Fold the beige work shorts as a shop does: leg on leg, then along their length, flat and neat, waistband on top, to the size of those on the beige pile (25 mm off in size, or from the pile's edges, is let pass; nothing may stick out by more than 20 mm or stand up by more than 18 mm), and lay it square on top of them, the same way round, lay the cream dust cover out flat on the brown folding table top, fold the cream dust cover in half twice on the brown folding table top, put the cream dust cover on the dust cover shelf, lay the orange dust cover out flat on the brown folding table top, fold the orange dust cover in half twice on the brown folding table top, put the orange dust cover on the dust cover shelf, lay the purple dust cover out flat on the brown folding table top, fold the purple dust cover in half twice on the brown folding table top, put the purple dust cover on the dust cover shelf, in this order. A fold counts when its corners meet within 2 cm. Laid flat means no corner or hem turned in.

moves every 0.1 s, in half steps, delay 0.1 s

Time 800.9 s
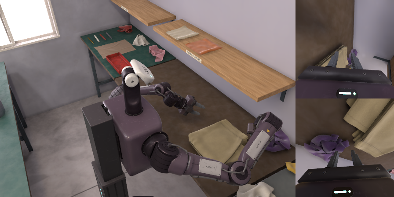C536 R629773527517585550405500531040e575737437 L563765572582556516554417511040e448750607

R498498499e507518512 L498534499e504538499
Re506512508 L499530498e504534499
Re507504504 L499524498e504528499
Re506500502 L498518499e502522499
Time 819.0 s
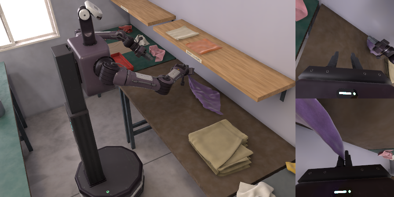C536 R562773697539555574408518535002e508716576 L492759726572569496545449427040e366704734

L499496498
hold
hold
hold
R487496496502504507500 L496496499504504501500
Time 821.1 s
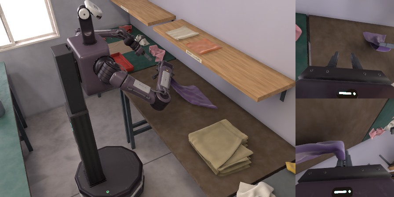C536 R522761677526566570448448568002e502726551 L491758726569572490516472405040e368704734

R463480453504516524500 L497498489506508500500
R465480453504516524500 L498498491506510500500
R465480453502516523500 L499498489506510500500
R466480451502516521500 L499498489506508500500
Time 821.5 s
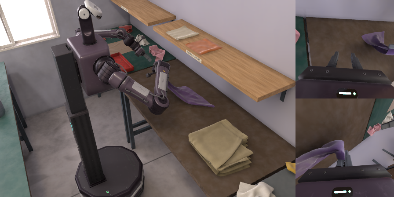C536 R515758668523568570465439571002e500726545 L491758724568572489510476403040e368704734

R469482448502516521500 L499498489506508500500
R471480446504516522500 L499498487506508502500
R473480447505514520500 L501498488506508502500
R476480446503514519500 L501498488504508499500
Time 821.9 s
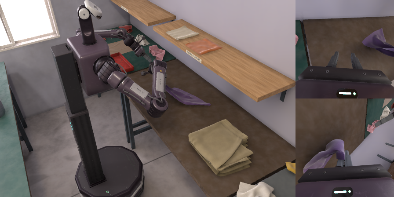C536 R507753656519570569487432573002e497724534 L491758722567573487503481402040e369705734

R476482444503514519500 L501498488504508499500
R479482442503514518500 L500498485504506501500
R481482443503514518500 L502496486504506501500
R482482443502512517500 L502498486506508500500
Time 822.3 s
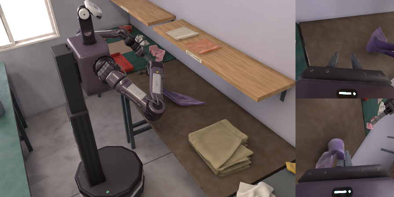C536 R502749643517571568505430571002e493717522 L491758719566574486497484401040e371706735

R485484442502512517500 L502500486506508500500
R487484441503512518500 L502498486504506501500
R486484446502510515500 L502496486502506501500
R481484472502502509500e472510482 L501498490502504501500
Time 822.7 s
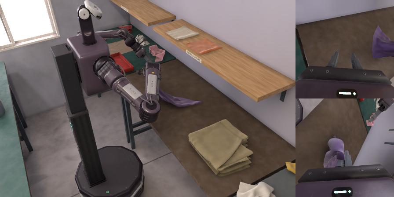C536 R499746630514572568520430569002e486705508 L492758716565574485492487401040e373707735

R487490486501500504500e466598520 L500500494502502501500
R503500480501506504500e455616529
R508504479499508504500e470566517
R503502490e493522509
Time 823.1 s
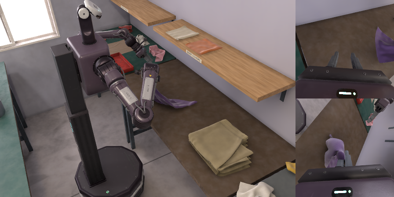C536 R498744626513572569526431567002e479722511 L493758715565575485490488401040e373707734

hold
hold
hold
hold
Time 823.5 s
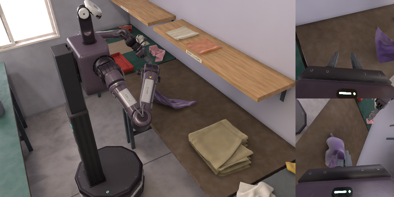C536 R498744626514572568526431568002e479722512 L492758715565575485490488401040e373707734

hold
L495500486502506501500
L493504473502512501500
L490510460502518501500
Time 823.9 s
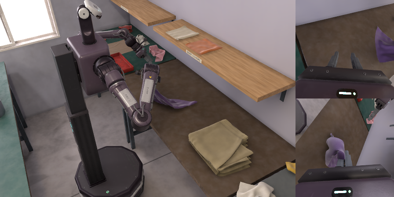C536 R498744626514572568526431568002e479722512 L492758713564575483487489401040e373708734

L489514449504524501496
L488514445504526501500
L490516445504526501500
L491516443504528499506
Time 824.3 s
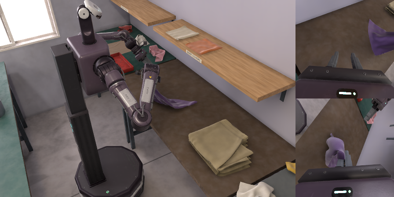C536 R498744626513572568526431568002e479722512 L490762703560576474470491405040e376710734

L490514445502528499500
L490516445502528501500
L490518447502526501500
L490520447502526501500
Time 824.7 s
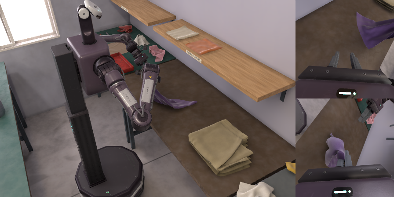C536 R498744626514572568526431568002e479722512 L488766691553576464450493413036e380714733

L492518448502528499500
L494518446501528498500
L494520446501528498500
L494520446501528498500
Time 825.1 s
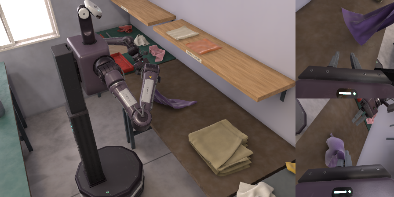C536 R498744626514572568526431568002e479722512 L487770679545577454433495426036e385719731

L494520446501530498500
L493522448499530498500
L493524450499530498500
L495522451499532498500
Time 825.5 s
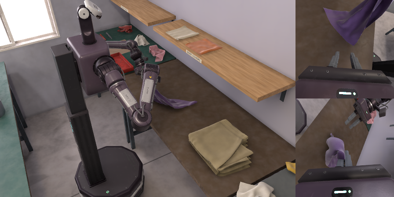C536 R498744626513572568526431568002e479722512 L486775667535576445418496443036e393724729

L495522451499532498500
L497524451497530497500
L498522456497528497500
L499516466499522498500
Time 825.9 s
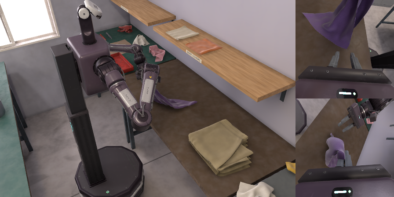C536 R499744626514572568526431568002e479722512 L485781657522574436407497464036e402728725

L498510479498514499500
L496504491498506499500
hold
hold
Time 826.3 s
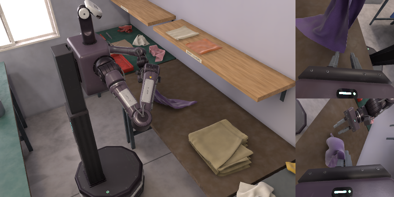C536 R499744626513572568526431568002e479722512 L485783652516573434404497473036e405728724

hold
L501502496501504498500
L503506490501508496500
L506510485501512496500
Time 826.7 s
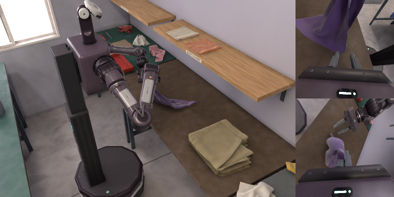C536 R498744626513572568526431568002e479722512 L486783652516573433403498475036e406729723

L507514483502514494500
L507516481502512494500
L507516483501510496500
L506516485501506496500
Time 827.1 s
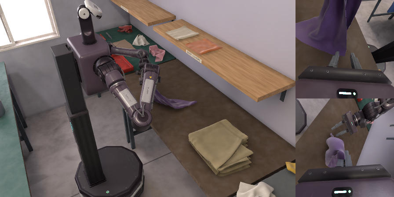C536 R499744626513572568526431568002e479722512 L488787648512573433401502484036e411730721

L504518485501504498500
L502520486
L501518488500500500497
L500514492
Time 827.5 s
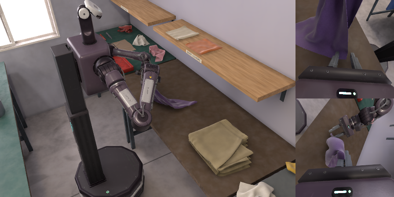C536 R499744626513572568526431568002e479722512 L489791645511573433401503487036e413732718

L499508496
L499504498
hold
hold
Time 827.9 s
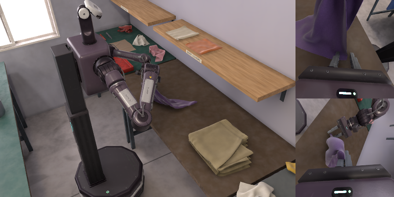C536 R498744626513572568526431568002e479722512 L489793644511573433401503487033e414732718

L498502499500500500495
hold
hold
hold
L498502499500500500493
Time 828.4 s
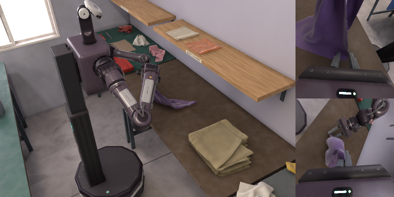C536 R498744626513572568526431568002e479722512 L489793644511573433401503487028e413732718

L500504500
L502504501502500501493
L504504501
L504504501499500502496
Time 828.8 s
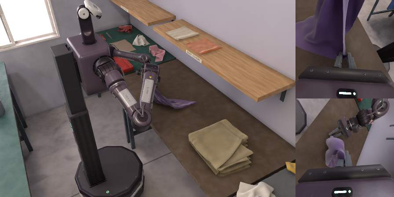C536 R498744625514572568526431568002e479722512 L490793644511573433401504487014e414732718

L506504502
L504504501502500501496
L506504502
L504504501
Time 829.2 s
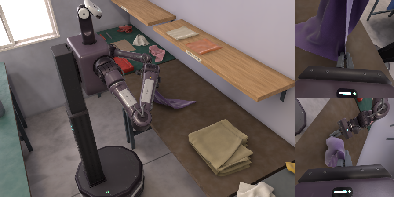C536 R498744625513572568526431568002e479722512 L492792644511573433401503487005e416732717

L503504503
L503504503
hold
L502504501
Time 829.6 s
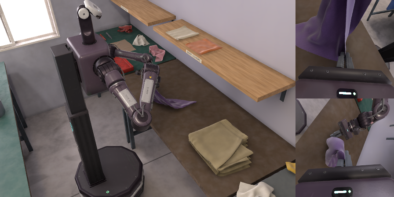C536 R498744625513572568526431568002e479722512 L492792644511573433401503487005e417732717

hold
L499502502
L497496503
L497488503
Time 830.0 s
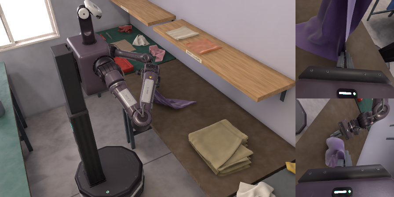C536 R499744625513572568526431568002e479722512 L492792644511573433401503487005e417731717

L497480503
L496476505500500500495
L495474505
L495478503e499486510
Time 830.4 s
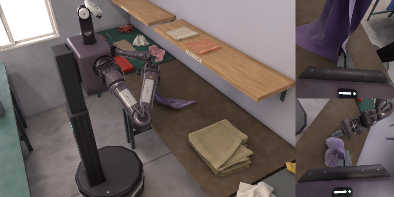C536 R499744625513572568526431568002e479722512 L492788645511573433401503487004e416730718

L497484503e503484511
Le502490507
L498496501
hold
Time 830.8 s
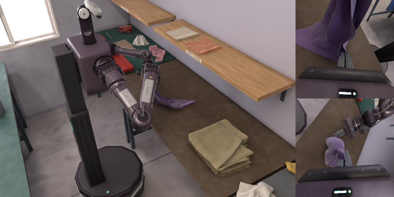C536 R499744626513572568526431568002e479722512 L492786646511573433401503487002e416728720

L498498499
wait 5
L498500501
hold
hold
hold
R498500499
Re494498498 L496500501e500494500
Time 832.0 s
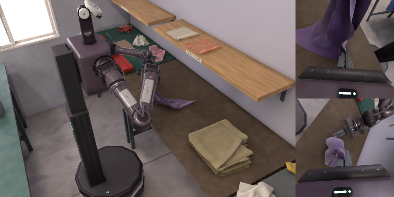C536 R499744625513572568526431568002e479722512 L492786646511573433401503487002e416728720

Re490492497 Le499488498
R496500499e487488496 L498500499e499486496
Re483486495 Le502482494
Re481482495 Le502476492
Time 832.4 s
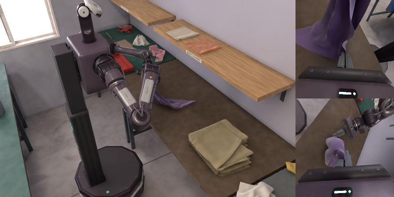C536 R498744625513572568526431568002e476720510 L492786646511573433401503487002e416725719

Re478478496 Le501476490
Re476476496 Le503472490
Re476474496 Le503470490
Re476474496 L498500501e503470490
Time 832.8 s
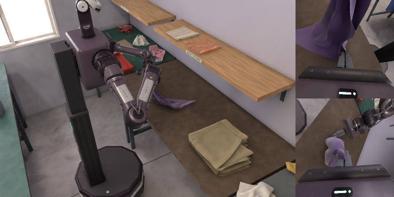C536 R498744625513572568526431568002e472716509 L492786646511573433401503487002e417720718

Re478474498 Le503472488
Re480474499 Le504470487
Re482474499 Le505472489
Re485478500 L498498499e505476491
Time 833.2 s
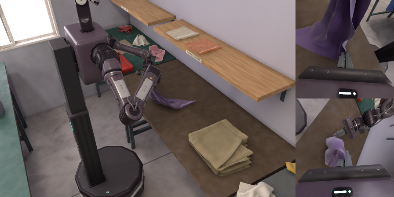C536 R498744625513572568526431568002e465708508 L492786646511573433401503487002e417712715

Re487484501 Le505480491
R498496499e491486502 Le504484493
Re495490503 L498496501
hold
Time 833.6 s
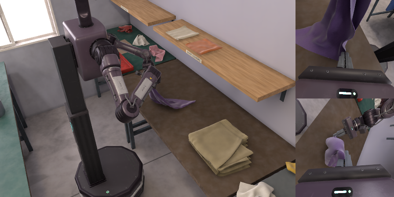C536 R499744625514572568526431568002e463704508 L492786646511573433401503487002e418708713

hold
hold
hold
hold
R499496498500502506500 L496490507500496500500
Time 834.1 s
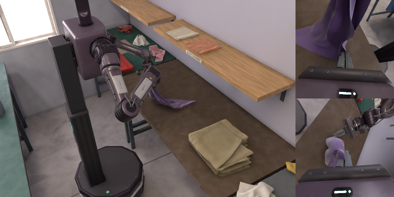C536 R499744625513572568526431568002e463704508 L492786646511573433401503487002e418708713

R501496496500506515500 L494482513500494500500e491488518
R506494493500508521500 L490472520500492500500e486478527
R507490491499510527500 L485464523499492502500
R507488489500510531500 L485458525499490502500
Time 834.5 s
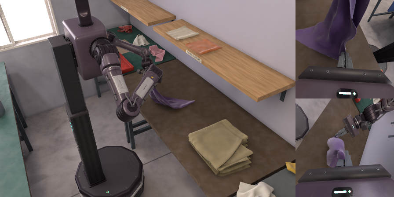C536 R499744624509573568535434566002e465704509 L491782648513574434401502483002e415706717

R508488488500512531500 L484456527501490502500
R506486487500512529500 L484454527501490502500
R506484487498510529500 L484450527499488502500
R506482487498510529500 L484448527499488502500
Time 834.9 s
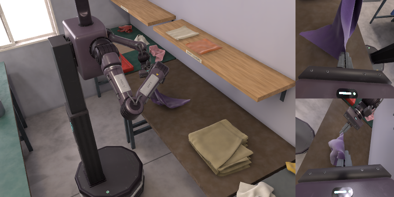C536 R502741622496574568557446562002e471703511 L488771655518574436403501474002e406701725

R504482487499510527500e521484500 L485448525499490502500
R504482485497510524500e525470492 L485448523499490502500
R502480484496510524500e527464491 L485448523500488500500
R502480484494510523500e529464493 L483448522500488500500
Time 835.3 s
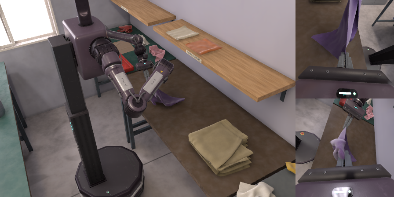C536 R503737619487573567572460557002e475697509 L485760661522575437406500466002e399696729

R502480484492508521500e528466495 L484448520500490500500
R504476487492508521500e528466497 L486448519500490500500
R504474487493508519500e525468501 L486446519500490500500
R502472486493506517500e523468500 L487444517498492499500
